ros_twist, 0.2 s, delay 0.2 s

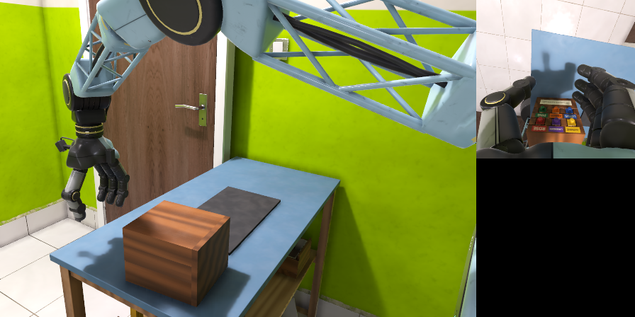R 926 68 914, 0 0 -100, 25 -97 0, 75, tips 0 -50 176, 30 48 178, 0 48 178, -30 48 179. Camera 193 476 1315, 56 -76 -32, -79 -61 5

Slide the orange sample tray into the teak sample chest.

finished: true
